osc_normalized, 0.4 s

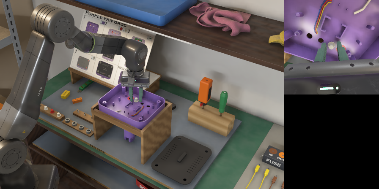R 444 -418 970, 0 1 -100, 8 100 1, 26. Camera -757 -458 1908, 79 1 -61, 1 -100 -1

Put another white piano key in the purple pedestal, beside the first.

[0.006, -0.002, 0.170, 0.000, 0.000, 0.000, 0.52]
